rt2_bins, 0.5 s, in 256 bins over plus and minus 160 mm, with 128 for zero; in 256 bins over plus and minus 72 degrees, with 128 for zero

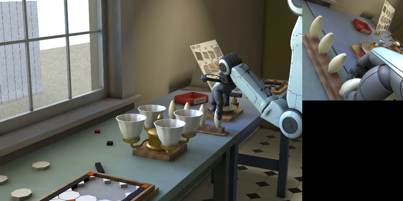R 266 -387 884, 0 0 -100, -7 -100 0, 23, tips 20 35 148, 31 77 150, 8 78 150, -14 49 75. Base. Camera 712 1388 1377, -9 -97 -23, -100 10 0

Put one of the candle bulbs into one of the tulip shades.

0 128 128 141 128 128 128 237 126 117 133 129 134 130 128 133 130 128 129 123 128 128 128
